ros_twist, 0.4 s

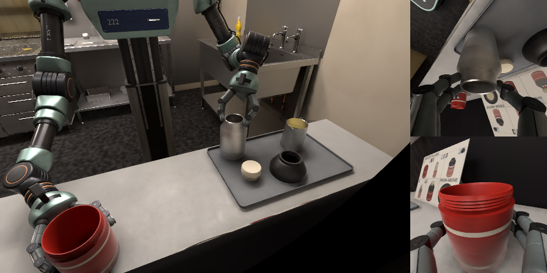R 700 -191 61, 80 58 -14, 59 -81 0, 98, tips 0 -59 146, 12 57 147, -12 57 147. L 481 233 141, 41 -42 -81, 72 70 0, 55, tips 0 37 145, 12 -37 147, -12 -34 146. Base. Camera 975 -17 462, -78 24 -58, 31 95 -1

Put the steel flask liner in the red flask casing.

right_twist: {linear: {x: -0.002, y: 0.015, z: 0.042}, angular: {x: 0.00, y: -0.02, z: 0.02}}
right_gripper: {position: 0.081}
right_thumb: {thumb_x: 0.000, thumb_y: 0.041, thumb_z: -0.009}
right_index: {index_x: 0.000, index_y: -0.031, index_z: -0.006}
right_middle: {middle_x: 0.000, middle_y: -0.034, middle_z: -0.006}
left_twist: {linear: {x: 0.005, y: -0.003, z: 0.036}, angular: {x: 0.00, y: 0.00, z: 0.00}}
left_gripper: {position: 0.038}
left_thumb: {thumb_x: 0.000, thumb_y: -0.025, thumb_z: -0.012}
left_index: {index_x: 0.000, index_y: 0.026, index_z: -0.011}
left_middle: {middle_x: 0.000, middle_y: 0.024, middle_z: -0.009}
cmd_vel: {linear: {x: 0.000, y: 0.000}, angular: {z: 0.000}}
